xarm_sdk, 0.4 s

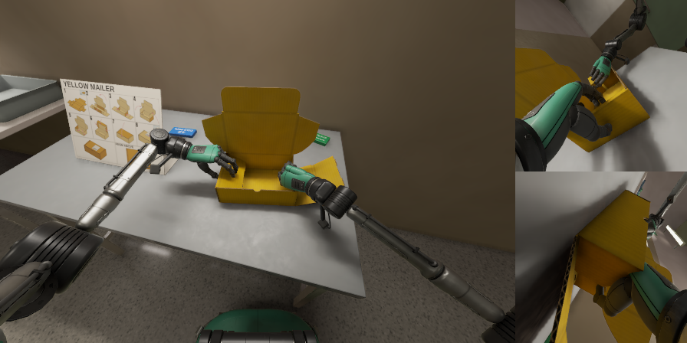R 569 -115 838, 95 -11 -30, 9 99 -9, 0, tips 19 36 107, 19 50 107, 7 45 63, -10 43 56, -22 42 50. L 541 109 839, -3 -51 -86, 9 86 -51, 45, tips 15 -18 124, 24 -76 125, 6 -79 125, -10 -40 65, -21 -39 59. Base. Head 0 38. Camera 150 1 1271, 69 0 -73, 0 -100 0
right.set_servo_cartesian([568.7, -115.1, 837.8, -164.3, 71.6, -170.2])
right.set_gripper_position(0)
right.move_thumb(18.8, 35.9, 106.6)
right.move_index(19.5, 49.9, 107.0)
right.move_middle(6.7, 44.7, 62.9)
right.move_ring(-10.0, 43.1, 55.7)
right.move_little(-21.9, 41.7, 50.5)
left.set_servo_cartesian([540.8, 109.2, 839.1, -149.6, 0.9, 174.6])
left.set_gripper_position(396)
left.move_thumb(14.8, -18.0, 124.1)
left.move_index(23.7, -76.1, 125.4)
left.move_middle(6.1, -79.2, 125.2)
left.move_ring(-9.5, -39.8, 65.4)
left.move_little(-21.5, -39.2, 58.9)
base.move(0.0, 0.0, 0.0)
head.move(0.0, 38.0)

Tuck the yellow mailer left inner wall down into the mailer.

right.set_servo_cartesian([568.1, -115.5, 828.7, -162.4, 74.1, -168.3])
right.move_thumb(19.5, 51.7, 96.6)
right.move_index(22.6, 37.3, 97.3)
right.move_middle(6.7, 44.2, 63.6)
right.move_ring(-10.3, 42.5, 56.0)
right.move_little(-21.4, 41.3, 50.8)
left.set_servo_cartesian([543.0, 115.7, 823.5, -160.6, 0.5, 174.8])
left.set_gripper_position(297)
left.move_thumb(15.2, -24.6, 123.5)
left.move_index(22.8, -69.7, 124.4)
left.move_middle(6.1, -75.3, 124.2)
left.move_ring(-9.5, -40.7, 63.6)
left.move_little(-21.3, -39.2, 57.7)
base.move(0.0, -0.1, 0.0)
